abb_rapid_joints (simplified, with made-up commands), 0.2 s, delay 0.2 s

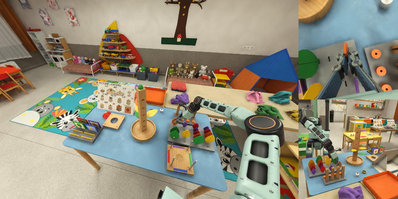R joints 15 79 57 71 -38 54 -76, 586 267 83, -13 43 -89, 95 30 0, 3. Torso joints 387. Base. Camera -8 180 793, 65 40 -64, 52 -85 0
MoveAbsJ [15.2,78.7,57.3,71.0,-37.8,53.9,-75.7], v10, fine, tool0;
g_MoveTo 2.8;
Set_torso [387.0];
Set_base [0.0,0.0,0.0];

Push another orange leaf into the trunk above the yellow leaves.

MoveAbsJ [15.5,77.3,57.8,71.6,-37.1,54.6,-75.3], v80, fine, tool0;
g_MoveTo 0.0;
